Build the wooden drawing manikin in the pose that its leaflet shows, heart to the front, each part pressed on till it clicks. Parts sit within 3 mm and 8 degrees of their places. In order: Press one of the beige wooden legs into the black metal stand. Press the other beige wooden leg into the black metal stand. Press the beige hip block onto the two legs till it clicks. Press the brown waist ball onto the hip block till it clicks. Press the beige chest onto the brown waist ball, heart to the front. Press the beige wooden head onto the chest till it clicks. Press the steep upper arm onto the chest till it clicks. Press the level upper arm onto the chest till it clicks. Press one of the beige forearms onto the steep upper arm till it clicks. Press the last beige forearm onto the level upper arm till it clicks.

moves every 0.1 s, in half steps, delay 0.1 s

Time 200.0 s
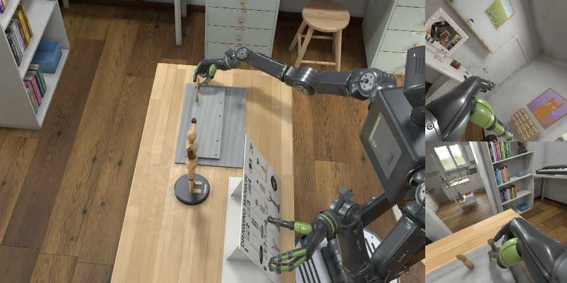C552 R492884626446563444428499569011t515529624i515565625m507544574r490540566l479539559e597846593 L541777390400497502502509600096t515512623i521394624m504394625r487393622l472396602e618849394

Rt501507498i501493498m499500500r501500500l500499500
Rt500494502i499506502m500500501r500500501l500500501
Rt499496501i499504501m500500501r500500501l500500501
R501498497t500503499i500497499m500500497r500500498l500501498
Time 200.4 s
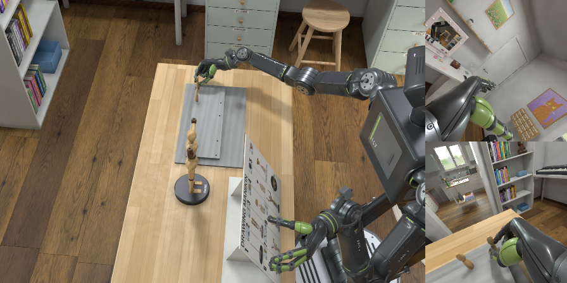C552 R492884626446563445428499569005t516532624i516561624m506544574r490540566l479539559e597846593 L541777391400497502502509600096t515512623i521394624m504394625r487393622l472396602e618849394

Rt500507498i501493498r500500497l501500497
Rt500502501i500500501m500500501r500500501l500500501
Rt499498501i499504501
Rt500502500i500499500m500500501r500501500l500500501
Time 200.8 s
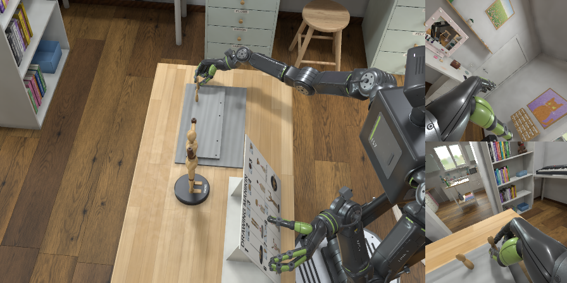C552 R492884626446563445428499569002t515534624i516560624m506544573r490540565l479539558e597846593 L541777391400497502502509600096t515512623i521394624m504394625r487393622l472396602e618849394

R503496497t501507498i501494498m500500497r500500497l501500497
Rr500500497l501501497
Rm500500497r500500497l501501497
Rt500505499m500500497r500500497l501500498
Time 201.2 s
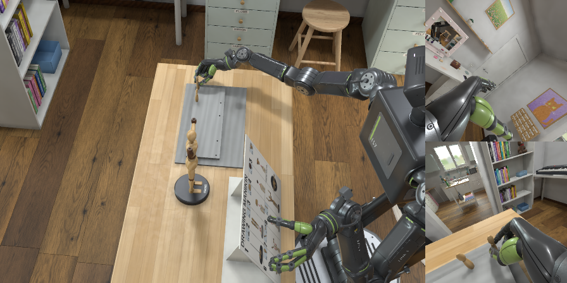C552 R492884626446563445428499569000t515536623i516559624m506544571r490540563l479540556e597846593 L541777391400497502502509600096t515512623i521394624m504394625r487393622l472396602e618849394

Rm500500497l500500498
Rm500500497r500500497l500500498
Rm500500497l500500498
hold
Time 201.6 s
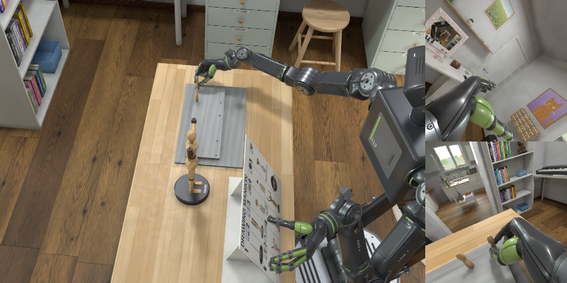C552 R492884626446563444428499569000t515536624i516559624m507544567r491540559l479540554e597846593 L541777391400497502502509600096t515512623i521394624m504394625r487393622l472396602e618849394

Rm500500497r499501498l500501498
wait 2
Rm500501498r500501499l500501499
hold
R503496497
R505492496r500502499
